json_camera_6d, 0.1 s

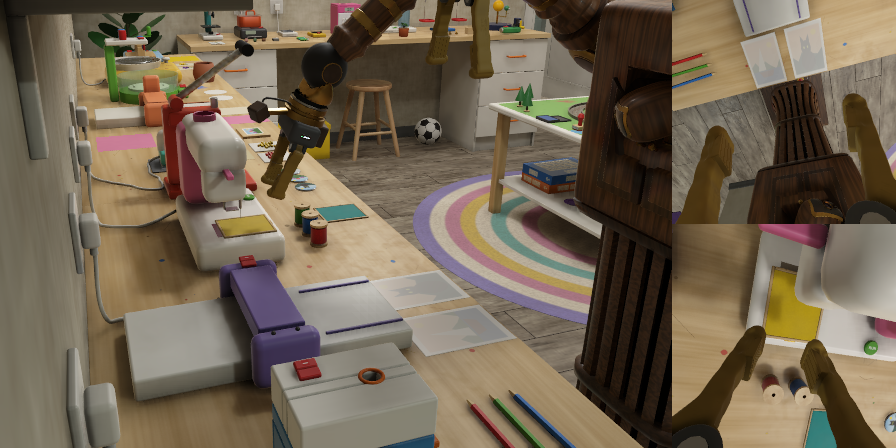R -102 -68 1123, -40 84 36, -28 -49 82, 35. L 157 -209 866, -1 93 38, -34 -36 87, 100. Camera 497, 1 -93 -38
{"right": {"position": [-0.102, -0.068, 1.123], "rotation": [-0.872, -0.228, -0.434, -0.283, -0.490, 0.825], "gripper": 0.035}, "left": {"position": [0.157, -0.209, 0.866], "rotation": [-0.940, 0.123, -0.319, -0.342, -0.355, 0.870], "gripper": 0.100}}

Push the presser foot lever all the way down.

{"right": {"position": [-0.102, -0.083, 1.104], "rotation": [-0.866, -0.238, -0.441, -0.260, -0.539, 0.801], "gripper": 0.007}, "left": {"position": [0.156, -0.209, 0.866], "rotation": [-0.940, 0.122, -0.319, -0.342, -0.356, 0.870], "gripper": 0.100}}
